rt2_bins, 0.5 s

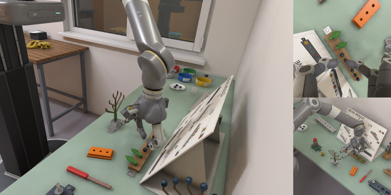R 683 -159 60, 0 0 -100, -76 65 1, 20, tips 0 -23 158, 30 122 159, 0 20 160, -30 125 157. Camera 796 -663 494, -22 86 -46, 95 29 9

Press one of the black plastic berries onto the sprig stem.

0 128 129 114 128 128 128 222 128 128 128 128 128 128 128 128 128 128 128 128
